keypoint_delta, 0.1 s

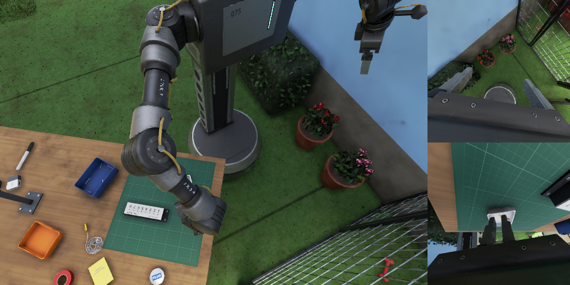R -120 845 206, -25 81 53, -90 0 -43, 13. L 474 499 559, 41 91 8, -37 24 -90, 110. Base. Camera 883, -2 89 45, 100 3 0

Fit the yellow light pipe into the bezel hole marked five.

R499502503499499500499499499
